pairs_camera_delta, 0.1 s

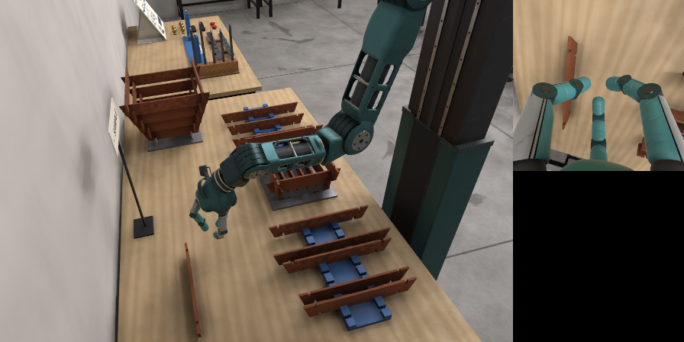R -110 145 983, -13 77 63, 99 14 3, 24, tips 0 -21 152, 18 10 152, -18 10 152. Base. Camera 851, -5 -78 -62

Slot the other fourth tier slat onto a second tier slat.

position x=-26 y=+49 z=-28 rotation rx=-1.2 ry=-8.5 rz=-4.0 grip=-1 index index_x=+0 index_y=+0 index_z=+0 middle middle_x=+0 middle_y=+0 middle_z=+0
